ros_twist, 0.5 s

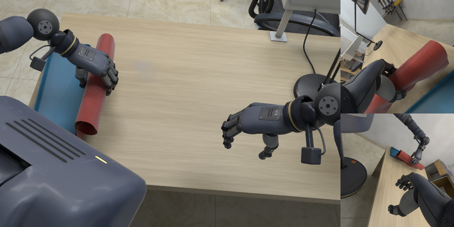R 458 -134 193, 0 0 -100, -16 99 0, 60, tips 15 9 124, 21 84 125, 4 84 125, -13 85 122, -27 87 110. L 474 288 90, 4 -7 -100, -37 92 -8, 41, tips 17 -13 124, 21 -70 126, 4 -68 126, -13 -69 122, -28 -73 109. Camera 30 -152 821, 53 26 -81, 52 -85 7

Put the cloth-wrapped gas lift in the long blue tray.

right_twist: {linear: {x: 0.000, y: 0.000, z: 0.000}, angular: {x: 0.00, y: 0.00, z: 0.00}}
right_gripper: {position: 0.060}
right_thumb: {thumb_x: 0.000, thumb_y: 0.000, thumb_z: 0.000}
right_index: {index_x: 0.000, index_y: 0.000, index_z: 0.000}
right_middle: {middle_x: 0.000, middle_y: 0.000, middle_z: 0.000}
right_ring: {ring_x: 0.000, ring_y: 0.000, ring_z: 0.000}
right_little: {little_x: 0.000, little_y: 0.000, little_z: 0.000}
left_twist: {linear: {x: -0.078, y: 0.126, z: -0.064}, angular: {x: -0.26, y: -0.16, z: 0.12}}
left_gripper: {position: 0.027}
left_thumb: {thumb_x: 0.000, thumb_y: 0.000, thumb_z: 0.000}
left_index: {index_x: 0.000, index_y: 0.000, index_z: 0.000}
left_middle: {middle_x: 0.000, middle_y: 0.000, middle_z: 0.000}
left_ring: {ring_x: 0.000, ring_y: 0.000, ring_z: 0.000}
left_little: {little_x: 0.002, little_y: 0.003, little_z: 0.000}
